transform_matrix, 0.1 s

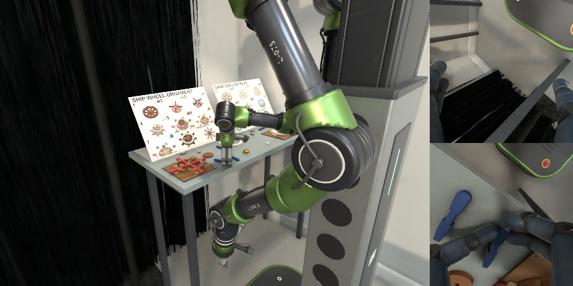R 365 -31 801, 0 1 -100, -64 76 0, 5, tips 0 -13 128, 12 7 130, -12 12 131. L 177 138 618, 34 -60 -72, -17 71 -68, 126, tips 0 75 145, 12 -74 147, -12 -74 147. Base. Camera -269 586 1225, 71 -62 -35, -67 -74 -4
right matrix: -0.765 -0.644 0.002 0.365 -0.644 0.765 0.007 -0.031 -0.006 0.004 -1.000 0.801; gripper: 0.005; thumb: 0.000 -0.013 0.128; index: 0.012 0.007 0.130; middle: -0.012 0.012 0.131
left matrix: -0.924 -0.174 0.342 0.177 -0.357 0.713 -0.603 0.138 -0.139 -0.679 -0.721 0.618; gripper: 0.126; thumb: 0.000 0.075 0.145; index: 0.012 -0.074 0.147; middle: -0.012 -0.074 0.147
base: 0.000 0.000 0.000

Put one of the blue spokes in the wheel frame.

right matrix: -0.724 -0.690 0.002 0.368 -0.690 0.724 0.007 -0.023 -0.006 0.004 -1.000 0.826; gripper: 0.003; thumb: 0.000 -0.011 0.128; index: 0.012 0.006 0.130; middle: -0.012 0.010 0.130
left matrix: -0.924 -0.174 0.341 0.177 -0.357 0.713 -0.603 0.138 -0.138 -0.679 -0.721 0.618
